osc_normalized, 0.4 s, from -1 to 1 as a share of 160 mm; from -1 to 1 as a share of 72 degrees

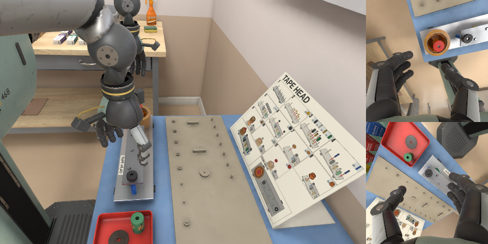R 415 -173 210, 1 0 -100, -70 71 0, 89, tips 0 -54 145, 23 52 146, 0 52 147, -23 53 147. L 411 192 203, 1 -2 -100, -31 -95 1, 64, tips 0 39 145, 23 -37 146, 0 -43 147, -23 -37 146. Base. Camera 476 -539 583, 14 77 -63, 99 -12 7

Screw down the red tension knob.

[0.003, 0.001, -0.001, 0.000, 0.000, 0.000, -0.42, 0.000, 0.000, 0.000, 0.000, 0.000, 0.000, 0.000, 0.000, 0.000, 0.000, 0.000, 0.000, -0.007, 0.031, 0.041, 0.000, 0.000, 0.000, -0.49, 0.000, 0.059, -0.001, 0.000, -0.061, 0.000, 0.000, -0.056, 0.000, 0.000, -0.061, 0.000, 0.000, 0.000, 0.000]
